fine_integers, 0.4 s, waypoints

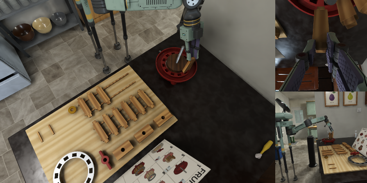R 888 100 977, 46 -1 -89, 2 100 0, 19. Base. Camera 1126 -355 1551, -34 22 -91, 53 85 0
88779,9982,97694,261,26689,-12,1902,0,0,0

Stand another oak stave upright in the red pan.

88413,11008,97295,-1034,26183,427,17,7,-14,0
